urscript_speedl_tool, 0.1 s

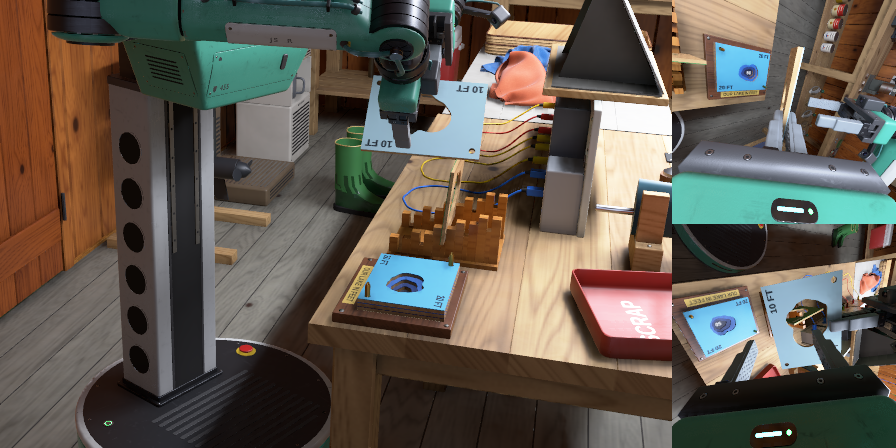R 110 319 1238, 15 71 69, 16 -71 69, 76. L 149 305 1348, -14 72 -68, -15 -70 -70, 5. Base. Camera 612, 1 37 93, 100 -4 0

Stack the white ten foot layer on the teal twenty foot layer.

speedl(in_tool([-0.016, 0.005, 0.049, -0.06, -0.05, -0.02]), a=5) # right
rq_move(141) # right
speedl(in_tool([0.000, 0.000, 0.000, 0.00, 0.00, 0.00]), a=5) # left
rq_move(255) # left
set_base([0.000, 0.000, 0.00])
